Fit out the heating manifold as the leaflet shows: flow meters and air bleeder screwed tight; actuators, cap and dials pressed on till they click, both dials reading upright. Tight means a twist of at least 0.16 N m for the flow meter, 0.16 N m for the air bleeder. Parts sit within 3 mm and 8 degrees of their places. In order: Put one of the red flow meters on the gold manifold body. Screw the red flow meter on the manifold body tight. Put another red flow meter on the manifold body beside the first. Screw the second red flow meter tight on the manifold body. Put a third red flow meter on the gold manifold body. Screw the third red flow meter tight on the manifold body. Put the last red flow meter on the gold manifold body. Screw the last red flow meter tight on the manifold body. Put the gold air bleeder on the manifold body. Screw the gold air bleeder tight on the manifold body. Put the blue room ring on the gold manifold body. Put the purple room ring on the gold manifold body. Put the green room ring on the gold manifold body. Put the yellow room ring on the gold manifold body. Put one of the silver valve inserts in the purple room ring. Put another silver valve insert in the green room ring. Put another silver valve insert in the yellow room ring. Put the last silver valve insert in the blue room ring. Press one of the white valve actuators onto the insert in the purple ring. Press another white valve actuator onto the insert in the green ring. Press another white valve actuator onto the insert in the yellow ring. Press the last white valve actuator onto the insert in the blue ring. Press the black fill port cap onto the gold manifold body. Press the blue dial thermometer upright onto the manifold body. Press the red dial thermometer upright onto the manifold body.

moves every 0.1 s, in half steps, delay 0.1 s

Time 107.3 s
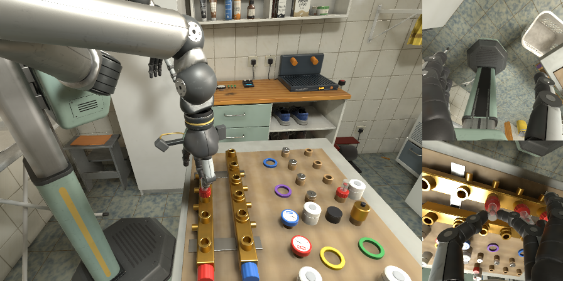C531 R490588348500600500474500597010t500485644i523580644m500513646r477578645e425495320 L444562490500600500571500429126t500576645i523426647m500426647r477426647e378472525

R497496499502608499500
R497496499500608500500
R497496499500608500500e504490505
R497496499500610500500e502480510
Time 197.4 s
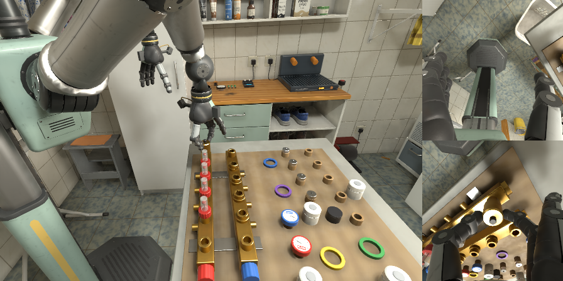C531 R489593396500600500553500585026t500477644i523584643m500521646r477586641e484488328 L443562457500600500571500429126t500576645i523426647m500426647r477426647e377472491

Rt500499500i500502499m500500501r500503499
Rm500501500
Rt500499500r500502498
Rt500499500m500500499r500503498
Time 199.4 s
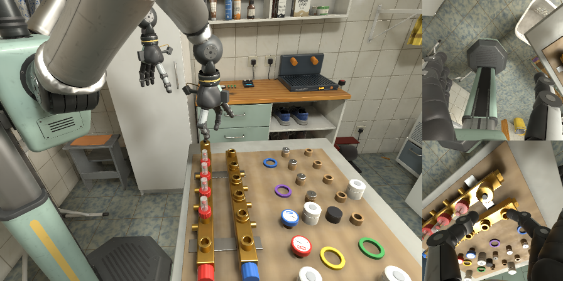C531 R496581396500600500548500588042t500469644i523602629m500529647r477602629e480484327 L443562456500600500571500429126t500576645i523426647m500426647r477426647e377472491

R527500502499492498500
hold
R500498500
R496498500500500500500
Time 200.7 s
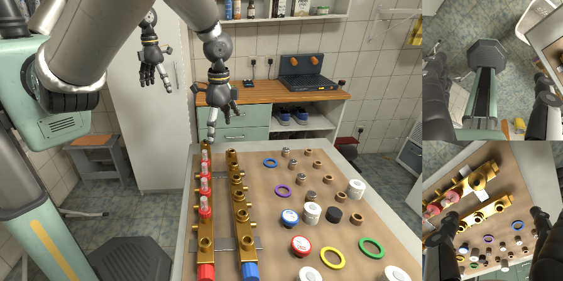C531 R502581397500600500544500590119t500432648i523602629m500570648r477602629e480483329 L443562456500600500571500429126t500576645i523426647m500426647r477426647e377472491

Rt500496498
R502498499t500500499m500499499
R520504502500498500500t500505499m500496499
R543512503500496500500t500508500m500492500
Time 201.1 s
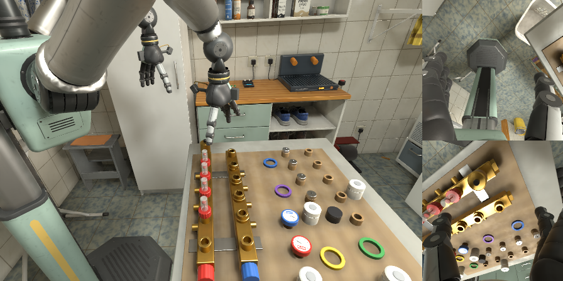C531 R503581397500600500543500590126t500426645i523602629m500572647r477602629e481484330 L443562456500600500571500429126t500576645i523426647m500426647r477426647e377472491

R566526506500492500500t500510500m500491500
R581538506499490498500t500510500m500490500
R587548506499490498500t500509500m500490500
R587552506499490498500t500507500m500489500
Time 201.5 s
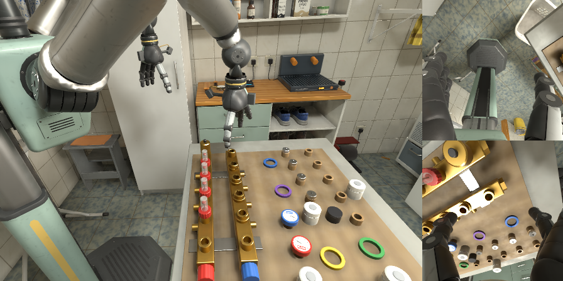C531 R516586398499600500539501592108t500436645i523602629m500562647r477602629e485485336 L443562456500600500571500429126t500576645i523426647m500426647r477426647e377472491

R583554506501490497500t500506500m500489500
R577556506501490497500t500506499m500489500
R570558505501492497500t500507499m500489495
R561556506501492497500t500507499m500488491
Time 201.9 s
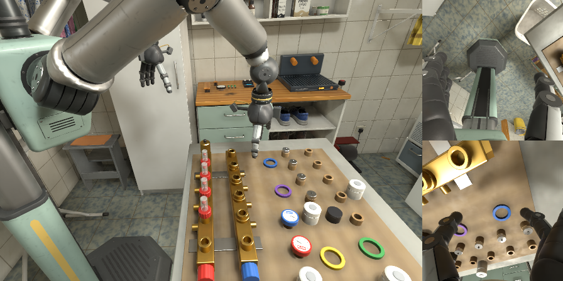C531 R534599399499600499532501595087t500444646i523602629m500549647r477602629e492490347 L443562457500600500571500429126t500576645i523426647m500426647r477426647e377472491

R541546504501494497500t500508500m500493493
R523536503501496497500t500509497m500496493
R507518501t500509494m500497495
Rt500509491
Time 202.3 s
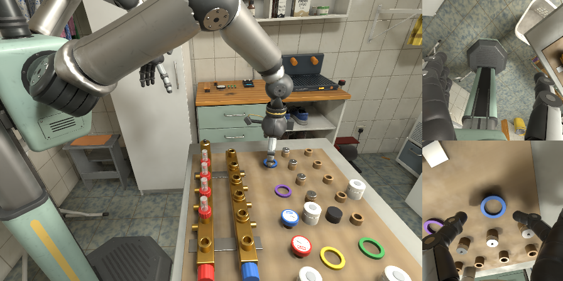C531 R545610400499600499527501596067t500452645i523602629m500537638r477602629e497497355 L444562457500600500571500429126t500576645i523426647m500426647r477426647e377472491

R496498500t500506493
Rt500505494
R497500499500500500500t500503497m500499500
R497512499t500502502i500499501m500494498r500499501
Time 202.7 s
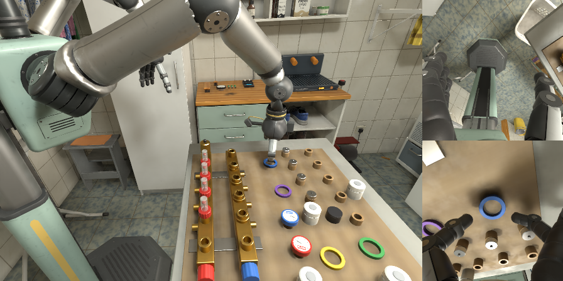C531 R545611400500600500527500596055t500462636i523602629m500534635r477602629e497497355 L443562456500600500571500429126t500576645i523426647m500426647r477426647e377472491

R497526499t500498502i500500499m500501500r500500499
R497532499t500500499m500499500
R497528499t500500497m500503501
R496520500
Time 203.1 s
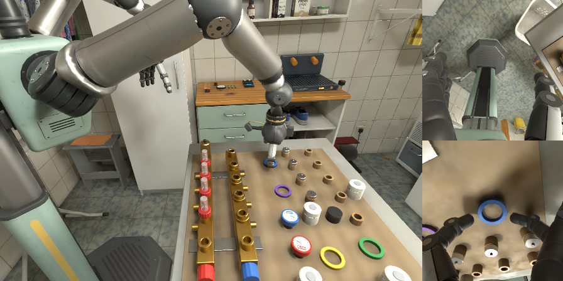C531 R545616400500600500527501596052t500463636i523600631m500533634r477600631e498500356 L443562457500600500571500429126t500576645i523426647m500426647r477426647e377472491

R496514500i500502498r500502498
R496508500
R497508499i500502498m500501500r500502498
Ri500505496r500505496
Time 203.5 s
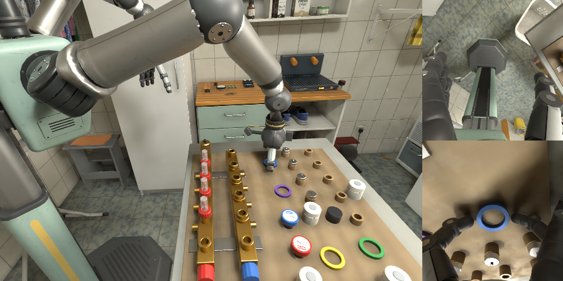C531 R545619400500600500527500596053t500464632i523598633m500534634r477598633e499502357 L443562456500600500571500429126t500576645i523426647m500426647r477426647e377471491

Rm500501501
hold
Rt500500502m500502501
Rt500502499m500499498
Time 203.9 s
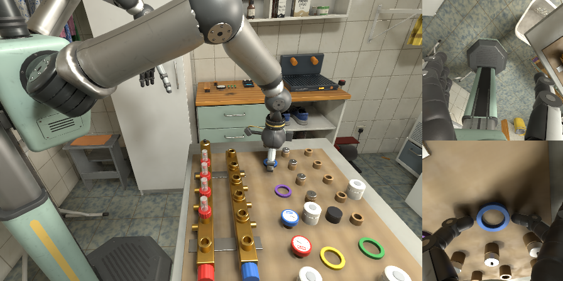C531 R545619400500600500527500596053t500463632i523601631m500534634r477601631e499502357 L443562456500600500571500429126t500576645i523426647m500426647r477426647e377472491

Rt500506497m500495497
hold
Rm500495498
Rt500499501m500499499
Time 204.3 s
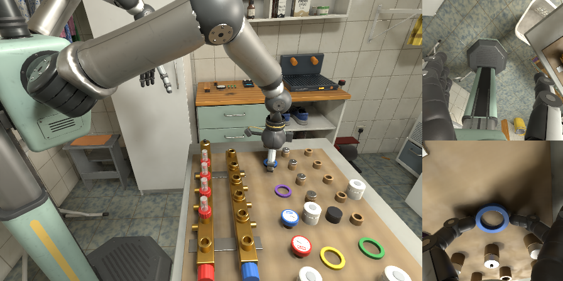C531 R545620400500600500527501596045t500467629i523602630m500531631r477602630e499502357 L443562456500600500571500429126t500576645i523426647m500426647r477426647e377472491

R496500500t500499502m500497499
R496498500t500501502i500497502m500494499r500497502
R496496500i500494505r500494505
R496492500t500503500i500493505r500493505
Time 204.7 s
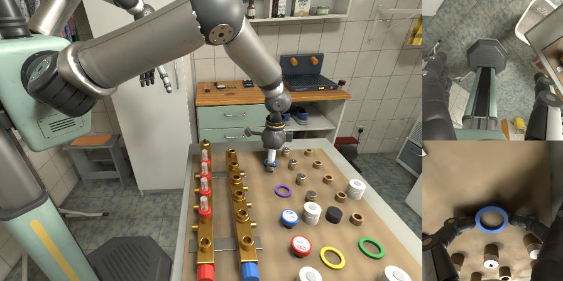C531 R545620400500600500527500596044t500467630i523599633m500529630r477599633e499502357 L443562456500600500571500429126t500576645i523426647m500426647r477426647e377472491

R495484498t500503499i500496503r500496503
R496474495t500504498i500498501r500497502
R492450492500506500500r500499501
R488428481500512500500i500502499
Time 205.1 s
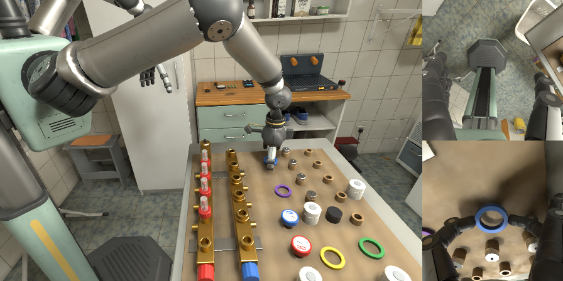C531 R545616399500600500528500596044t500467630i523589640m500528630r477590639e499501355 L443562457500600500571500429126t500576645i523426647m500426647r477426647e377472491

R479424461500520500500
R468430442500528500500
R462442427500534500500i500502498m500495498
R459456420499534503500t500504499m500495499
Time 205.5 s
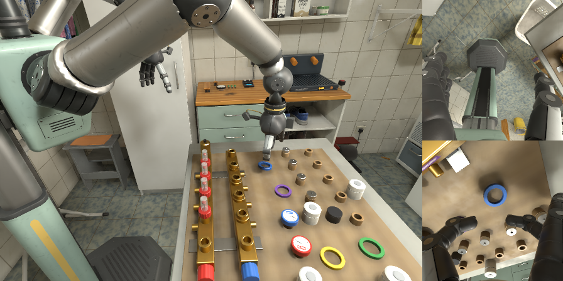C531 R540600390501600500544499590038t500469629i523590639m500525630r477591639e493494343 L443562457500600500571500429126t500576645i523426647m500426647r477426647e377472491

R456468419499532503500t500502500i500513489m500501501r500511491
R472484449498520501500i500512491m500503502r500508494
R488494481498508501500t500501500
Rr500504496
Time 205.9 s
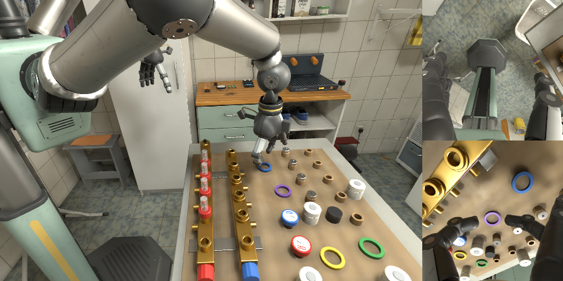C531 R533595376500600501560499580036t500471629i523596635m500525630r477598633e486496325 L443562456500600500571500429126t500576645i523426647m500426647r477426647e377472491

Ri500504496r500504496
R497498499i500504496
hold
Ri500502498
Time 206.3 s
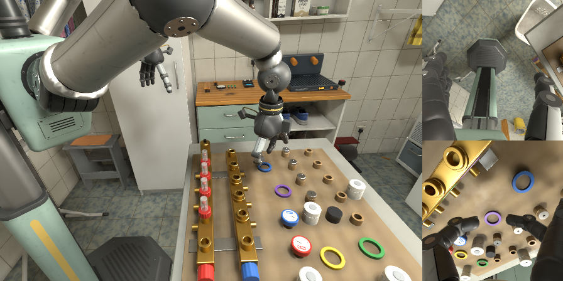C531 R534595377500600500560500580036t500472629i523599633m500526631r477602629e486495325 L443562457500600500571500429126t500576645i523426647m500426647r477426647e377472491

hold
hold
R503502518500494500500t500498500i500505496m500502500
R507510536500488500500t500494500m500506500
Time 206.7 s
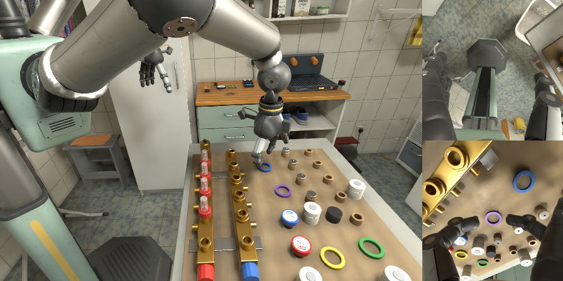C531 R534596378500600500559500581037t500472629i523598634m500526631r477602629e487495327 L443562456500600500571500429126t500576645i523426647m500426647r477426647e377472491

R511526552499480498500t500492504i500504496m500509504
R516538563501474497500i500503497m500507504
R515544561502474499500i500503497
R510542548500480500500t500498502
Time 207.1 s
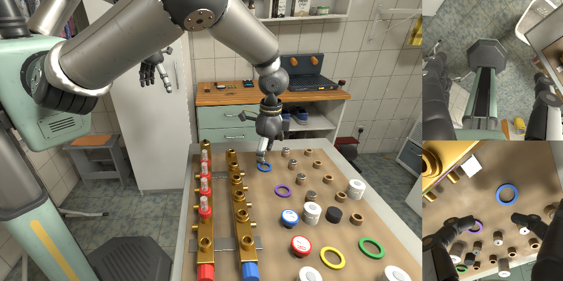C531 R537602389500600500546500589051t500465632i523599632m500534634r477603629e491495337 L443562457500600500571500429126t500576645i523426647m500426647r477426647e377472491

R506538530501486497500t500499501
R503528516501492497500
R498514505502496499500i500504496
hold
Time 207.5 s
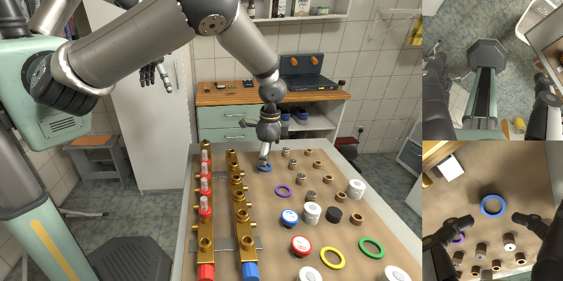C531 R539610395500600499538501593053t500464633i523600632m500535635r477603629e495497346 L443562456500600500571500429126t500576645i523426647m500426647r477426647e377472491

hold
hold
R498514501
R498528501
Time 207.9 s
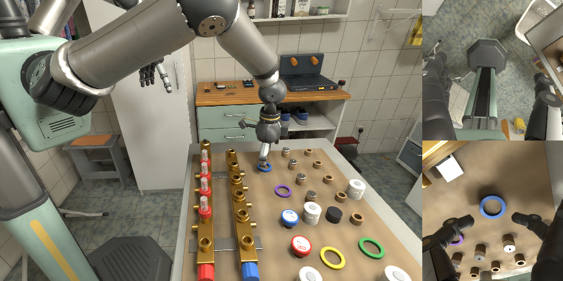C531 R539611395500600500537500593053t500464633i523600631m500535635r477603629e496498346 L443562456500600500571500429126t500576645i523426647m500426647r477426647e377472491

R497532499
R497530499
R497522499
R496514500
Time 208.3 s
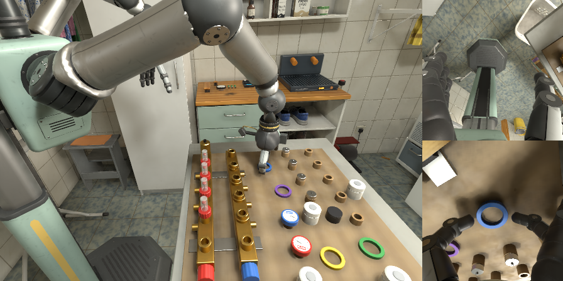C531 R539618395500600500537500593053t500464633i523600631m500535635r477603629e497501347 L443562457500600500571500429126t500576645i523426647m500426647r477426647e377472491

R496508500
R496506500
hold
Rt500499501
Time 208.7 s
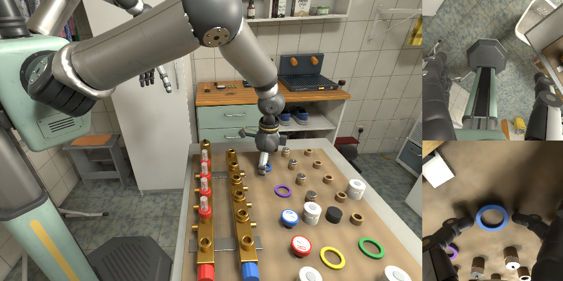C531 R539619395500600500537500593053t500464632i523600631m500535634r477603629e498502348 L443562456500600500571500429126t500576645i523426647m500426647r477426647e377472491

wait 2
Rt500504497i500503498m500496496
Rt500505497m500495496
Rm500495497
Rt500503499m500496499
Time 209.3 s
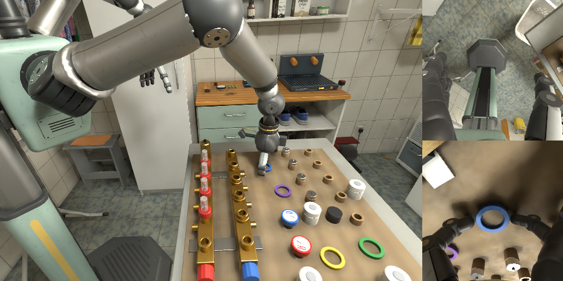C531 R539620395500600500537500593048t500466630i523601630m500531631r477603629e498502348 L443562456500600500571500429126t500576645i523426647m500426647r477426647e377472491

Rt500499502m500499500
R497498499t500500503i500498502m500496499r500498502
Rt500501502i500494505m500495498r500495504
Rr500494505
